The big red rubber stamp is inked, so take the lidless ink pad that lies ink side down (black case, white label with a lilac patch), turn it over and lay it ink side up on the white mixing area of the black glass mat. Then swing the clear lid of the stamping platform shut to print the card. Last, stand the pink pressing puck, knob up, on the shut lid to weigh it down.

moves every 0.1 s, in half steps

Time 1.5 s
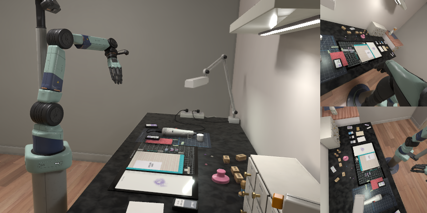C511 R436551667500600500543500410096t515488623i521606624m504606625r487607622l472604602e372495609

hold
Rm500498500
Ri498500500m500481499r500489501l500498501
Ri496500500m500456485r500458494l502476507
Ri495500500m502446462r502437467l506446496
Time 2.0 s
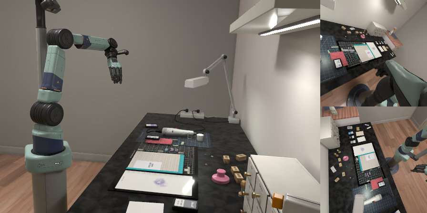C511 R436551667500600500543500410085t515488623i518605624m504571616r487575619l473588608e372495609

Rm502461457r503451448l507440468
Ri498500500m502484470l505463455
Rl501490466
Rm500499494l500500486
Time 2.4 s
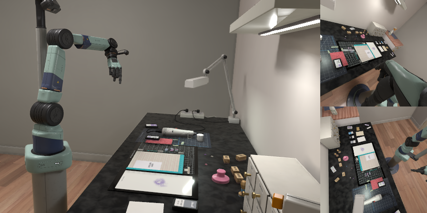C511 R436551667500600500543500410072t515488623i515605624m506544578r490539571l479538564e372495609

Rm500500496r500500498l500502495
R504506499500502500500m500500497r500501496l500501497
R511516499500504500500
R526540497500510500500r500500498
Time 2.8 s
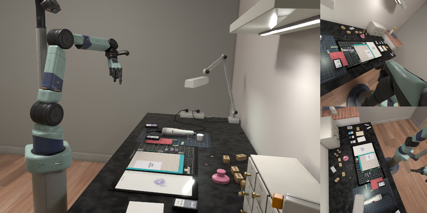C511 R437553667500600500542500409072t515488623i515606624m506544574r490540567l478539560e373495609

R543566493500516500500r500500499
R561594490501522496500
R578618486502528494500
R587636484503532488500
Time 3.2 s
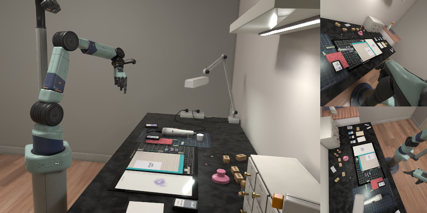C511 R447568665502600500530500405072t515488623i515606624m506544574r490540566l478539560e377497615

R592644483504536485500
R592648483504536476500
R592648483505536468500
R589648485503534459500e547554577
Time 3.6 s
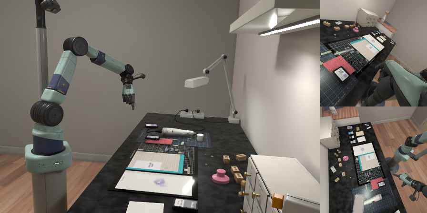C511 R462592663515599501510499401072t515488623i515606624m506544574r490540566l478539560e387504625

R587644484500534452500e542562584
R580634487497532449500
R572620488497528449500
R556596492496522455500
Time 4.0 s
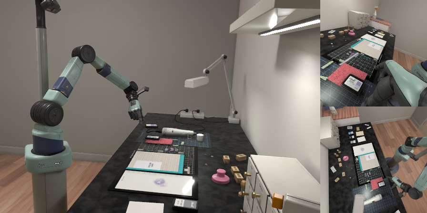C511 R476613661541591495492498400072t515488623i515606624m506544574r490540566l478539560e393514639

R538570496497516464500
R523544498498508477500
R511522499499504487500
hold
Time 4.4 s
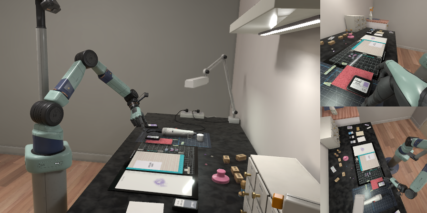C511 R481620660552585491486498401072t515488623i515606624m506544574r490540566l478539560e395521647

hold
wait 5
R502508501t500505501i500496501
R506520500
R513540499t500507501i500495501e502530530
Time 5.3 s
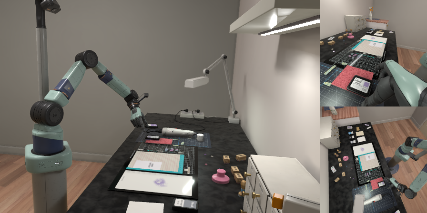C511 R481621660552585491486498401066t515492624i515602625m506544574r490540566l478539560e395522647

R518556496t500507501i500492501e504542540
R519562497t500506500e500548546
R518556496t500504500i500495500e499546541
R515544498t500504500i500496500
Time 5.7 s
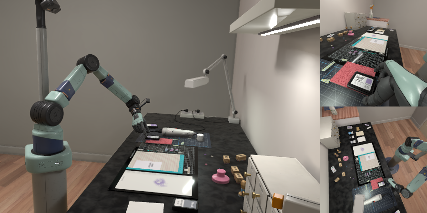C511 R484631659552585491486498401054t515499624i515594626m506544574r490540566l478539560e396529654

R511532499t500505500i500496500
R506520500i500496500
Rt500504500i500496500
Rt500504500i500496500
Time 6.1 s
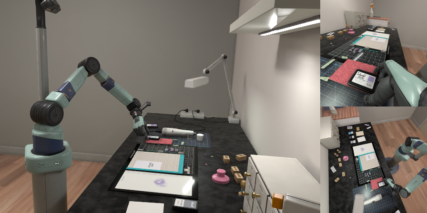C511 R485635659552585491486498401047t515504624i516589626m506544574r490540566l478539560e396532656

Rt500504500i500496500
Rt500504500i500496500
Rt500504500i500496500
Rt499504500i499496500
Ri499496500
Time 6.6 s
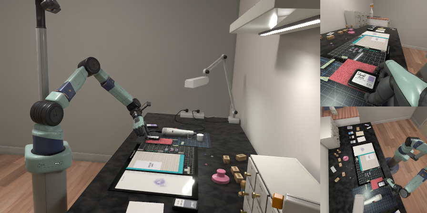C511 R485635659552585491486498401040t515509625i516585626m506544574r490540566l478539560e396532656

Rt500502500i500497500
Rt501507500i500491500m500500498r500500498l501500498
Rt501513499i501486499m500500497r500500497
Rt501514499i501485499m500500497r500500497l501500497
Rt501515498i501485498m500500497r500500497
Ri501484498m500500497r500500497l501500497
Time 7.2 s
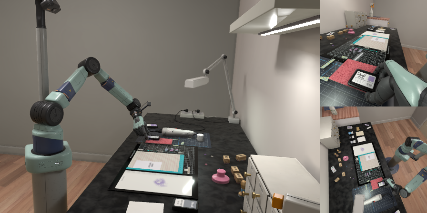C511 R485635659552585491486498401037t515511624i515583625m506544570r490540562l479539557e396532656

R500494500t501514499m500500497r500500497
R500484500m500500497r500500497l500500498
R502460499500498506500i501485499m500500497r500500497l500500498
R504430495500492515500
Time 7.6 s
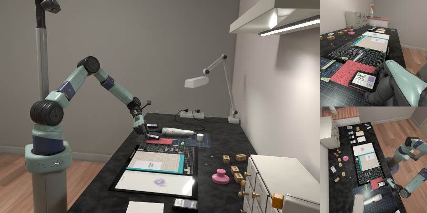C511 R485631659551586491487498401038t515511624i515582625m506544566r491540559l479539554e396531655

R508410477502486530500m500500497r500501498l500501498
R512406447504480545500
R518420410504476555500
R522440373503476559500m500501498r499501499l500501499
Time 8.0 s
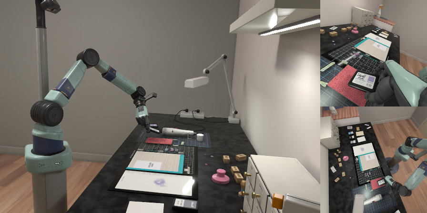C511 R487618651529596497498498400038t515511624i515582626m506544564r491541557l479540552e398520643

R524458349499476556500
R526474337498478553500
R523484330497478549500r500501499l500501499
R523490330496480545500
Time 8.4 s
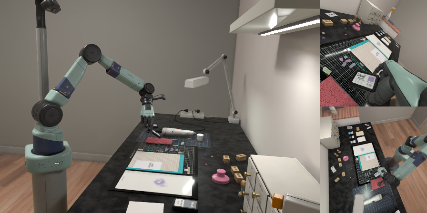C511 R490614624500600498511498401038t515511624i515582626m506545562r490542556l478542551e405513628

R523492330495482540500
R523496330494482538500
R524498328492484537500
R524498328492484537500
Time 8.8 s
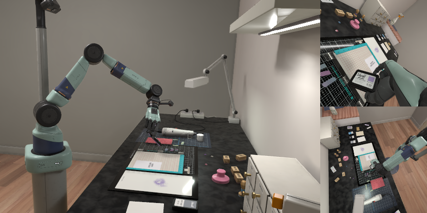C511 R493613597479598494521499402038t515511624i515582626m506545562r490542556l478542551e412512617

R523500330491484535500
R521500330491484535500
R521502332491484535500
R521502332488484536500
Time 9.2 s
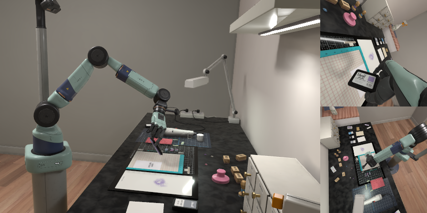C511 R496612569461591487530499405038t515511624i515582626m506545562r490542556l478542551e421516608

R521502332488482536500
R521504332486482538500
R521506332483480539500
R521508332481480540500
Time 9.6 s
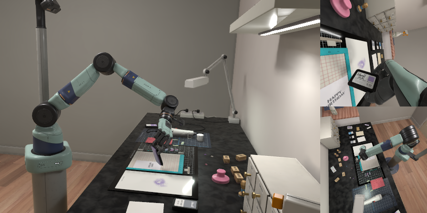C511 R499613541444579475540499408038t515511624i515582626m506545562r490542556l478542551e431523599

R521510338480478544500
R521514346477476548500
R518520372472474550500
R514528404467472551500
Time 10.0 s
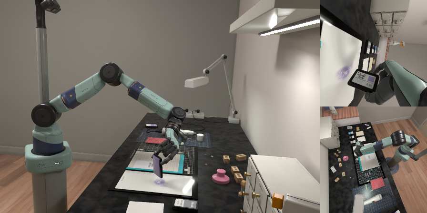C511 R502614517430558458552500414038t515511624i515582626m506545562r490542556l478542551e441536591

R509530442469476545500
R506528471475480537500
R503520490483486524500
R502512499
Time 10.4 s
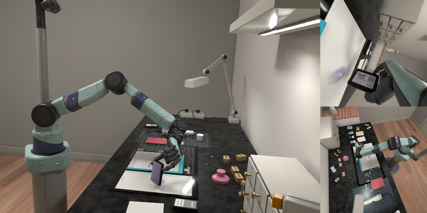C511 R503618511426537444560500420038t515511624i515582626m506545562r490542556l478542551e447546592

Rt499515498r500501500
hold
hold
R498510499
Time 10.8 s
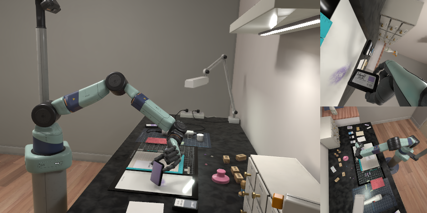C511 R503618511426536443561500421038t514511624i515582626m506545562r490543556l478542551e447547593

R499518502t501515499
R505524505503500497500
R513524512506500493500
R526520519509500488500
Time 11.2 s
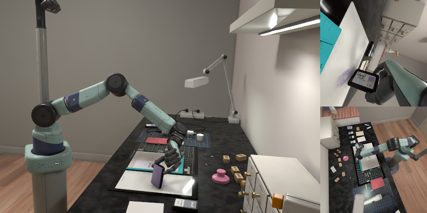C511 R504622512427538443561500421038t514511624i515582626m506545562r490543556l478542551e448548593

R536520526511500484500
R541526532513500481500
R541534532515500481500t503515499
R536540528516500479500
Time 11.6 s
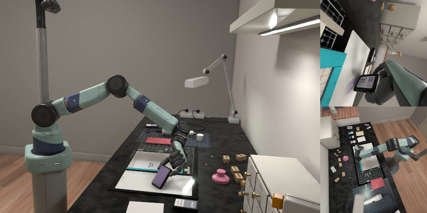C511 R510626517431549447561500421038t514511624i515582625m506545562r490543556l478542551e449550592

R531546523516500479500
R524546517515500481500
R517542513513500483500
R511536507510500486500
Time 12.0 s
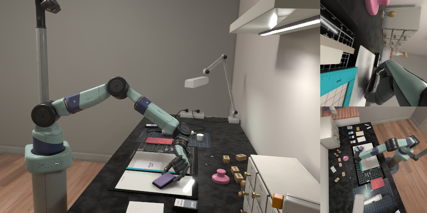C511 R514634520437560451561500421038t515511624i515582626m506545562r490543556l478542551e450552591

R505530505509500490500
R503520503506500493500
hold
R500504500
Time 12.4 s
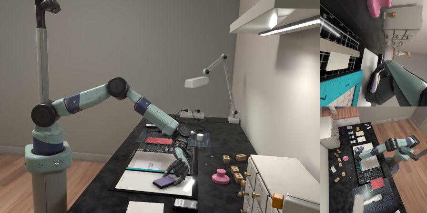C511 R515637521439563453561500421038t515511624i515582626m506545562r490543556l478542551e450552590

hold
hold
R500500500503500497500t500507500i501493500
R500500500504500495500t499500500i500499500
Rt500498500i500502500
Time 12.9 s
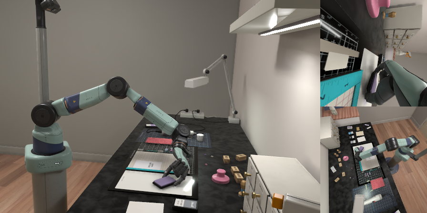C511 R515637521440565454561500421040t514509624i515583626m506545562r490543556l478542551e449551590

Rt501496500i500504500
Rt501495500i500506500m500499503r500499502l500499501
Rt501494500i500505500m500499506r500497503l501497503
Rr500498506l500499504
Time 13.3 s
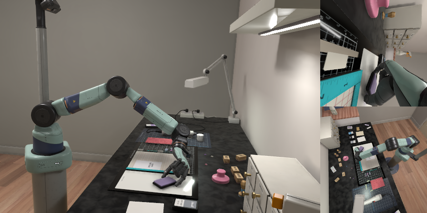C511 R515637521440566454561500421048t515504624i515589626m506544567r490541558l478540553e449551590

Rm500500506r500499504l500499503
R498494499m500500506l501499505
R498484499501500498500r500500502
R499462502502500494500t500501500i500499500m500500503l501500504
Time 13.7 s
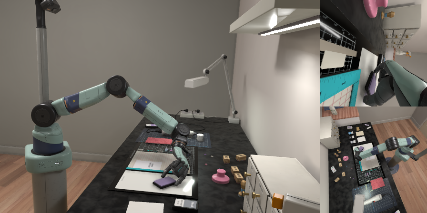C511 R515636521441566454561500421049t515503624i515590626m506544573r490540563l479539558e449550590

R502436507505502489500r500500502l500500502
R510428534507504483500r500500502
R521440576511504474500t500501500r500500502
R532464619513506468500r500500502
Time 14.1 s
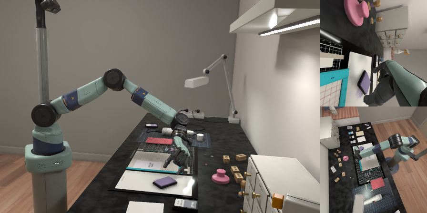C511 R517626528447574458560497420048t515504624i515589626m506544574r490540565l479539560e445542592

R538482643514506464500
R541494654514506462500
R541498656514506462500
R542500657514506462500
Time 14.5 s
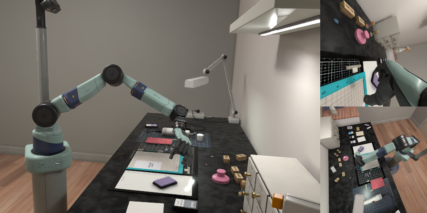C511 R524625552463586466556491417048t515504624i515589626m506544574r490540566l479539560e441538601

R542500657514508462500
R542500659515508461500
R540502658515508461500
R540502658514506462500
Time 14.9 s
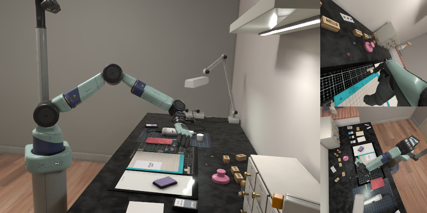C511 R531625578482595474549486414048t515504624i515589626m506544574r490540566l479539560e439537611

R541502656514506462500
R540502658514506462500
R540502658515506461500
R540504658515506461500
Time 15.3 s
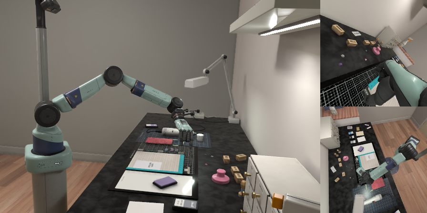C511 R539626604501598482543483411048t515504624i515589626m506544574r490540566l479539560e437541621

R540504658515506461500
R541504656514506462500
R541504656514506462500
R537508645514506464500
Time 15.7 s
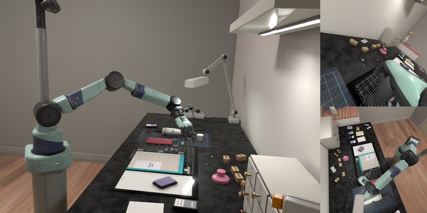C511 R546626630522597489536482409048t515504624i515589626m506544574r490540566l479539560e436549631

R530512626512504470500
R521524599511504476500
R511536573507502481500
R505544549506502487500
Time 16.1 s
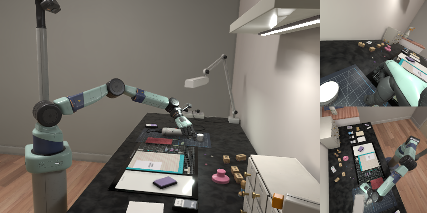C511 R550630646534594494532482407048t515504624i515589626m506544574r490540566l479539560e436559638

R500542531505500491500
R500532516
R498520508501500496500
hold
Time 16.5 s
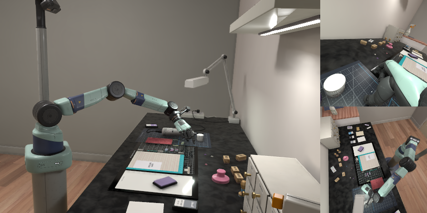C511 R550635649538593495531483406048t515504624i515589626m506544574r490540566l479539560e436563640

hold
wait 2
R494500500499502502500
R487500503499502504500
R478500504499504504500
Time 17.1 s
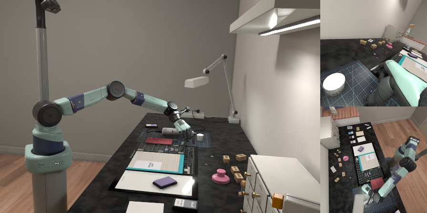C511 R549635649537593495530483406047t515504624i515589626m506544574r490540566l479539560e436563641

R471500507498506506500
R458500509498508508500
R445500510495512509500t498500500
R430500514494514513500
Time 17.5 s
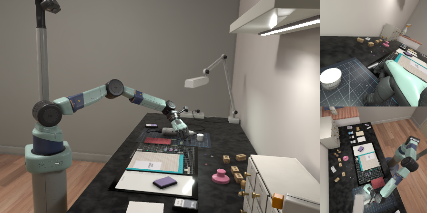C511 R543635650534594492527483405046t518506625i515589626m506544574r490540566l479539560e433561643

R417500517494516515500t495499500
R410500517495516517500t495498499
R406500518493518517500t494497499
R406500518493518517500
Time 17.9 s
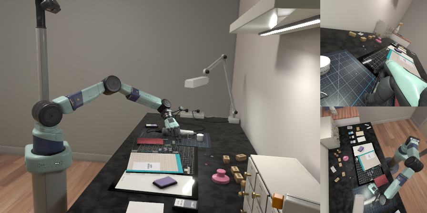C511 R529635652525596487519482404045t516506624i515589626m506544574r490540566l479539560e428556646

R408500519493518517500t495497499
R417500517493516517500
R427500516496514515500t496497500
R443500511497512512500t497496500
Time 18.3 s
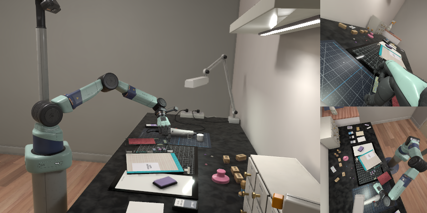C511 R515635655515597482512480403046t514505624i515589626m506544574r490540566l479539560e424552649

R459500507498508508500
R476500506
R489500503499502504500
hold
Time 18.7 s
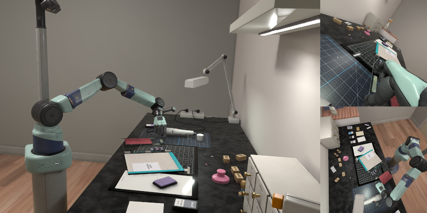C511 R509635656511597481509480403048t514504624i515589626m506544574r490540566l479539560e423551650

Rt498498500
hold
hold
R500490500498500499500t501511500i500489500
R499478502
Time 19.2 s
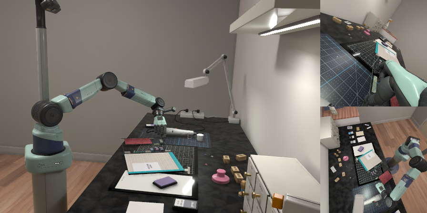C511 R509635656510598480509480403048t514503624i515588626m506544574r490540566l479539560e423551649

R489462503494498498500t501511500i500490500
R470454504490496499500t500510500i500495500
R428462505482492499500t500498500i500498500
R388478507475492500500t501502500i501493499m500500499r500500499l500501499
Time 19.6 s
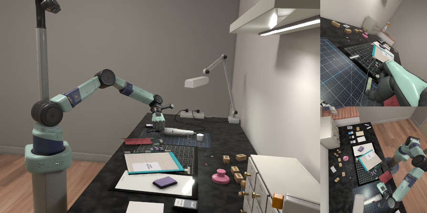C511 R505629656511596476511475404028t515517625i515576626m506544574r490540566l479539560e419547651

R361490510471490500500t500503500i500497500m500499500r499500500l500501500
R349496507469490500500m500500501
R345496508469490500500t500503500i500498500m500500501
R341498507469490500500i499500500
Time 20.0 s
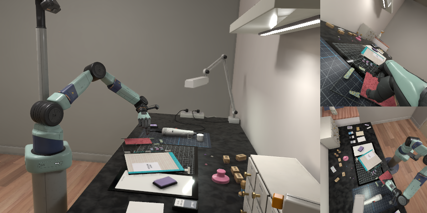C511 R485627657513592463515461409024t515519625i515573626m506543574r489540566l478540559e403538657

R343498507469490500500i499500500r501500500
R345500508469490500500i500501500
R364506507473490501500
R384516506477492502500l500499500
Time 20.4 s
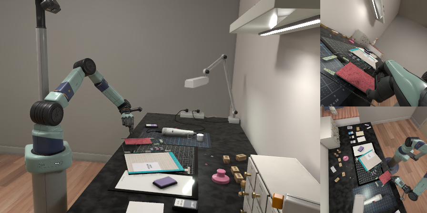C511 R457627658517584448521445419023t515520625i515573626m506543574r490540566l478540559e387534661

R420536503483494502500
R451554503487496501500
R477560500
R491554495
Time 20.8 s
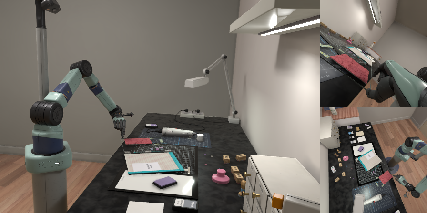C511 R447633658518579441523439425023t515520625i515573626m506543575r490540566l478539560e383538665

R499538487
R505524483
R506510479
R506504479
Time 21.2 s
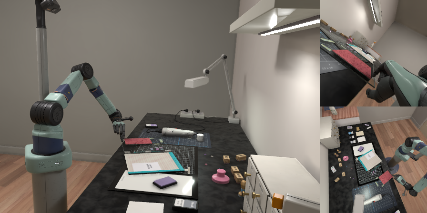C511 R447638655518579441523438425023t515520625i515573626m506543575r490540566l478539560e384541667

R504500485
hold
hold
hold
